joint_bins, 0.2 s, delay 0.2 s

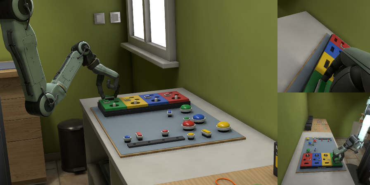R joints -64 6 122 -26 -99 34, 357 392 76, 0 -1 -100, 95 32 0, 25, tips 19 25 149, 20 83 150, 8 54 76, -13 51 67. Torso joints 611. Base. Camera 678 -1611 572, -9 97 -24, 100 8 -5

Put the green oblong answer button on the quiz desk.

128 128 127 128 129 128 22 128 128 128 128 128 128 128 128 128 128 128 128 128 128 128 128
